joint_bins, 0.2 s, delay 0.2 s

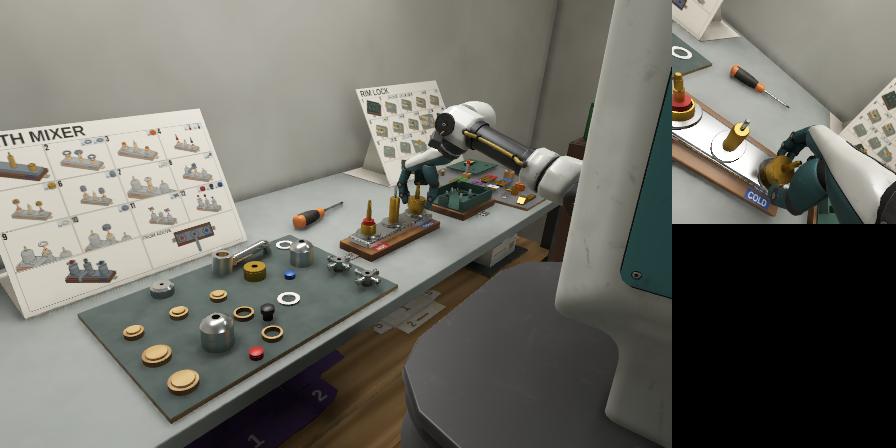R joints 24 43 81 43 -69 -5, 532 -513 68, -1 -1 -100, 100 -4 -1, 40, tips 15 19 124, 24 74 125, 6 74 125, -10 40 62, -22 40 55. Torso joints 352. Base. Camera 6 358 434, 61 -69 -39, -74 -67 2

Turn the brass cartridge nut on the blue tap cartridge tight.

148 125 101 143 109 73 87 128 132 128 128 125 128 128 125 128 128 128 131 128 127 130 128 128 128 128
